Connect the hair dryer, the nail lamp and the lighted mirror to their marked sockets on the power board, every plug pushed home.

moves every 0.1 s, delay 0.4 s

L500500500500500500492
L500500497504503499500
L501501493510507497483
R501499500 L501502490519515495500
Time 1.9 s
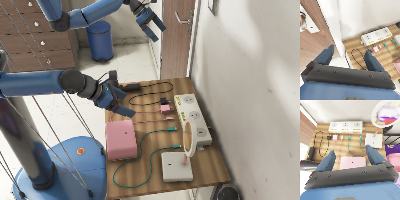C544 R482669421569568524535497406094e361628409 L514663533566570474461502408094e403638520

R501498500 L501503488530526493494
R502498500 L502503488538533491500
R502498500 L502502489541536491493
R502498500500499500500 L501501489541537493500
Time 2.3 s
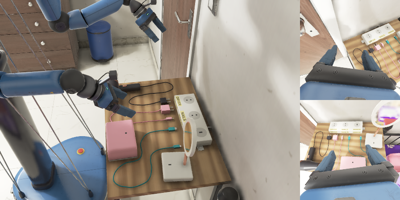C544 R482669421569568524535497406094e362628409 L515663531566571477454514412077e402638520

R503497501 L501501489541538494494
R504497501 L501501489541538495500
R504497501 L501501489541538496493
R504497501500499499500 L501502489541538498500
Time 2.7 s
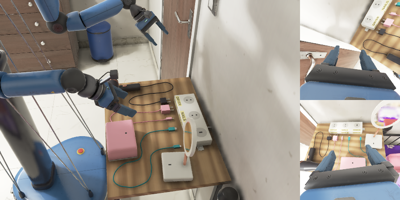C544 R483669421569568524535497406094e362629409 L515664526566574485426559466064e401638518

R505496501 L501502489541538500492
R505495501500499500500 L501502488542538501500
R505495501 L502503487541538502491
R504496500 L502503487541538504500
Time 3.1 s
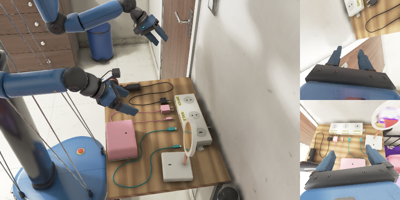C544 R485667421569568524536497407094e364630409 L516665521565576495436559549051e400638516

R504497500500499500500 L501502487541538505496
R504497501 L501503487541537506500
R504497501 L501503487541537508500
R503497501499499499500 L501503488541538509500
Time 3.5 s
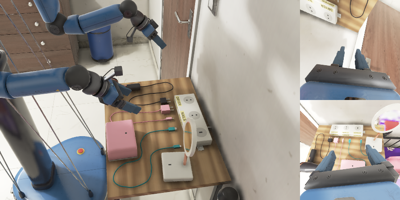C544 R487665422569568525537497407094e366631409 L517666516564577506481508598034e401638515

R503497501 L501503489541538510500
R503497501 L501503489540537511500
R502497500 L501503489540537512500
R502497500 L500502490540538513500
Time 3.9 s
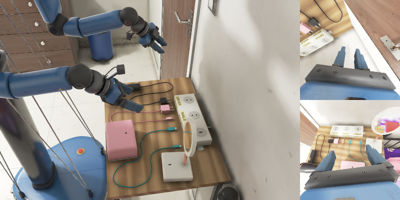C544 R489664422569568526538496408094e369632409 L517667510563576519538449577030e403638513

R502498500 L500502489540538514500
R502498501 L501502489539536514500
R501499501500499500500 L501502489539535514500
R501499500 L500502489535531513500
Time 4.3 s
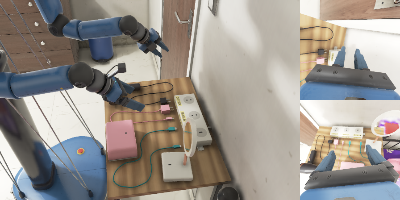C544 R490663422569567526539495408094e370632409 L518669505563572528574433503030e404637510

R501499500 L500502489529525512500
L500501490521518509500
R500499500 L500501492513511505500
L500501494506506502500
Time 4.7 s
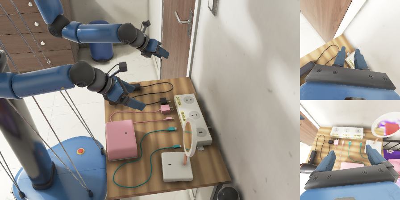C544 R491662423569567526540495408094e371633409 L518670500566567535566470431030e405637509

hold
L500500500
hold
L500500500500500500500
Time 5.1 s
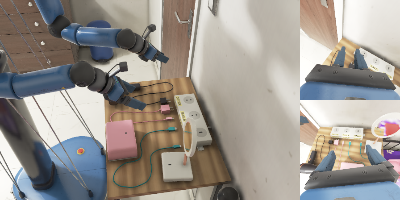C544 R491662423569567526540495408094e371633409 L518671496567564537549499413030e405637507

B500497495
B500489482
L500499499 B500479466
B500471451
B500464441
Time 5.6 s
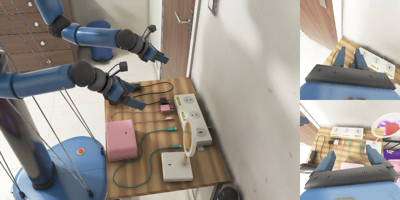C544 R491662422569567526540495408094e371633409 L518671496567564537548500412030e405637507

B500461436
B499461436
B499465441
B499471451
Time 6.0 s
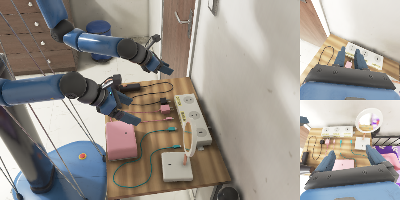C544 R487662400572568518528495404094e367633402 L523671470571564528537499407030e411637496

B500480464
B500490480
hold
L502501504
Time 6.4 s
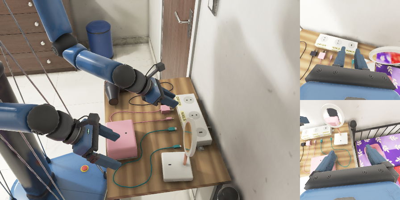C544 R476662362574567505510496401094e358633387 L524671423575564515519500402030e419637471

hold
hold
hold
hold
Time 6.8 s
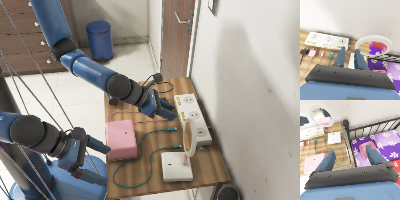C544 R471662353574567501505496400094e354633383 L522671412576564511514500401030e421637462

R499501499 L500501499 B500500500
R500505501e500506500 L500506501e500506500
R501512502e500513500 L500512502e500513500
R501517501e500519500 L500517501e500518500
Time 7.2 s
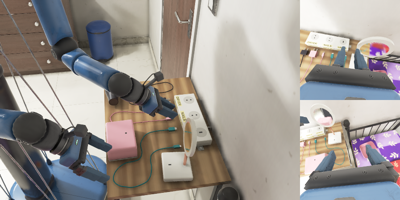C544 R471662354574567500505495400094e354633384 L522671413576564511514500401030e421637463

R500522500e500520500 L500521500e500520500
R500526499e499520500 L500526499e500521500
R500524499e500520500 L500524499e500520500
R499520500e500520500 L500520500e500520500
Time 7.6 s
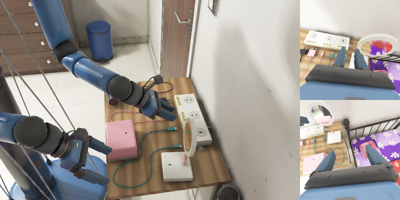C544 R471666354574568500505495400094e354635383 L522675413576564511514500401030e421640463

R499519501e500520500 L500519500e500520500
R500519501e500520500 L500520501e500520500
R500520500e500520500 L500520500e500520500
R500519499e500520500 L500518500e500520500
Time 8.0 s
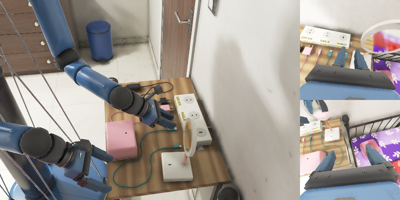C544 R471677354574567500505495400094e354644384 L522685413576564511514500401030e421649463

R500518499e500520500 L500518499e500520500
R500520500e500520500 L500520500e500520500
R500519500e500520500 L500519500e500520500
R500519501e500520500 L500519501e500520500
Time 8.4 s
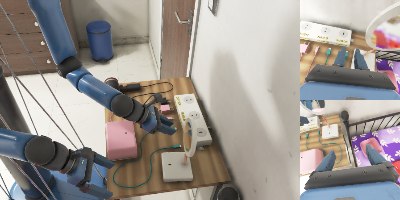C544 R471686354574567500505495400094e354653384 L522695413576564511514500401030e421658463

R500519500e500520500 L500519500e500520500
R500520500e500520500 L500520500e500520500
R500517500e500520500 L500517500e500520500
R500512500e501520500 L500512500e500519500
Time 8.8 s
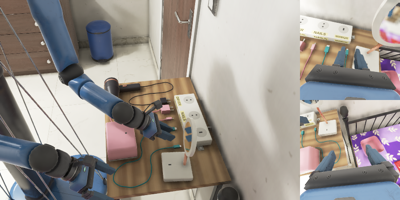C544 R471694354574567500505495400094e354662384 L522703413576564511514500401030e421667463

R500506500e501512500 L499506500e500512500
hold
hold
L500501500
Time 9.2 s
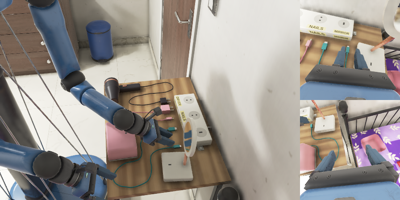C544 R471703354574567500505495400094e354671384 L523711413576564511514500401030e421675463

hold
L500500500500500500496
L503502501
L506506503
L510511504
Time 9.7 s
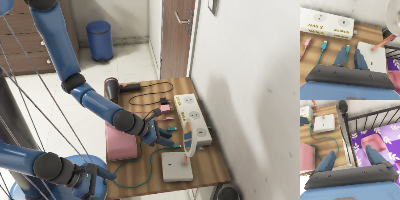C544 R471703354574567500505495400094e354674383 L522712413576564511514500401030e421678463

L514516504500499500500
L512519504
L507518503
L503513501
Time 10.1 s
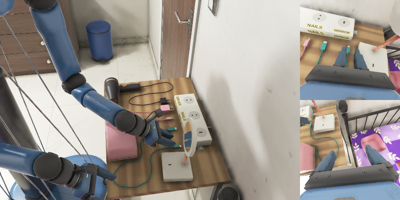C544 R471703354574567500505495400094e354674383 L524714414576564511514500401026e422678463

L501508501500500500474
L500504501
hold
hold
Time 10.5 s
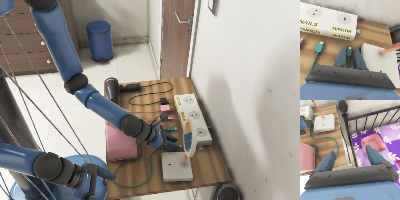C544 R471704354574568500505495400094e354674383 L529722415576564512515500401026e424678461

hold
hold
hold
L500496500499499501500
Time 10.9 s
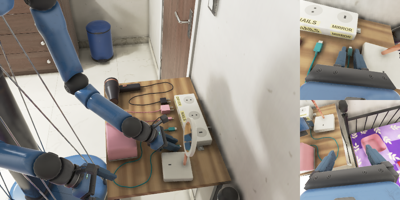C544 R471703354574567500505495400094e354674383 L529723415576564512515500401022e425677461

L499488500496498502500
L498482501487494504500
L495482502474488508500
L493484500465485511500
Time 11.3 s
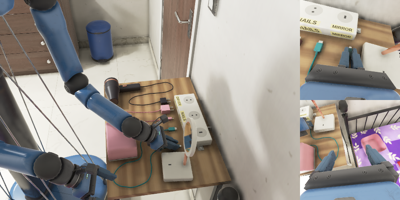C544 R471704354574567500505495400094e354674383 L529723416576564512515500401013e425677461

L491488497462485512500
L488490493461486513500
L484489490460486513500
L482490487461486514500
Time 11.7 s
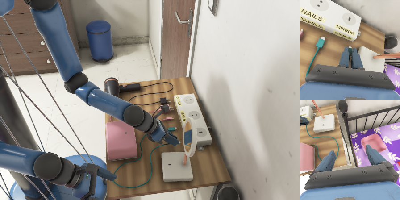C544 R471704354574567500505495400094e354674383 L527716416568573501529474408013e424678463

L482491485462486517500
L486496481466486523500
L493501475471487529500
L502503472478488534500
